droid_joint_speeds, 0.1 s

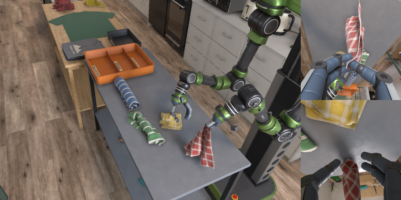R joints 6 3 109 25 -72 -170, 541 -154 112, 0 50 -87, -100 7 4, 40, tips 0 -29 146, 12 28 146, -12 28 146. L joints -12 16 125 1 -95 -149, 549 68 276, 9 -37 -92, 98 17 3, 0, tips 0 3 140, 12 -5 144, -12 -5 143. Torso joints 688. Base. Camera 1160 633 1083, -35 -67 -65, -91 42 5

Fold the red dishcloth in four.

[0.00, 0.00, 0.00, 0.00, 0.00, 0.00, 0.68, 0.000, 0.000, 0.000, 0.000, 0.000, 0.000, 0.000, 0.000, 0.000, 0.00, 0.00, 0.00, 0.00, 0.00, 0.00, 1.00, 0.000, 0.000, 0.000, 0.000, 0.000, 0.000, 0.000, 0.000, 0.000, 0.000, 0.000, 0.000, 0.00]
